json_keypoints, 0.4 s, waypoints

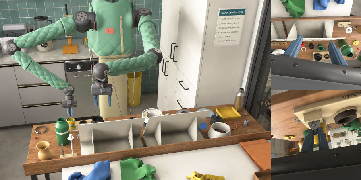R 446 -409 871, 72 -2 -69, 3 100 0, 12. L 919 -211 1232, 0 0 -100, -27 -96 0, 64. Base. Camera 2303 -352 2081, -85 20 -48, 23 97 1
{"right": {"points": [358.9, -406.8, 954.2, 445.2, -425.4, 871.3, 446.0, -393.3, 871.3]}, "left": {"points": [919.1, -210.9, 1352.3, 907.4, -251.5, 1232.3, 930.0, -170.3, 1232.2]}, "base": [0.0, 0.0, 0.000]}

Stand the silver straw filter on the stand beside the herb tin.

{"right": {"points": [351.8, -406.4, 940.4, 442.2, -422.6, 861.9, 442.9, -395.3, 861.9]}, "left": {"points": [919.1, -210.7, 1352.4, 907.4, -251.3, 1232.5, 929.9, -170.1, 1232.3]}}
